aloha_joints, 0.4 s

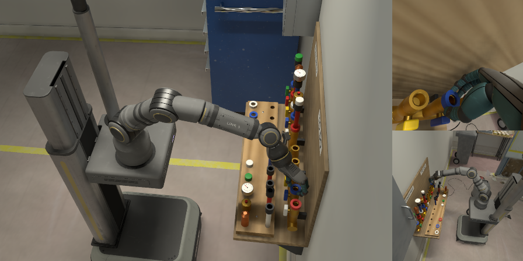R joints 27 39 24 76 -51 41 58, 634 -146 171, 4 -2 -100, 79 -61 4, 26, tips 12 18 104, 21 57 105, 5 57 105. Torso joints 452. Base. Camera 516 -925 1348, -15 64 -76, 99 15 -7
[0.463, 0.681, 0.421, 1.321, -0.890, 0.710, 1.010, 0.32, 0.012, 0.018, 0.104, 0.021, 0.057, 0.105, 0.005, 0.057, 0.105, 0.452, 0.000, 0.000, 0.000]

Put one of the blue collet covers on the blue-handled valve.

[0.463, 0.678, 0.424, 1.317, -0.885, 0.716, 1.003, 0.42, 0.012, 0.014, 0.104, 0.021, 0.062, 0.105, 0.005, 0.060, 0.105, 0.452, 0.000, 0.000, 0.000]
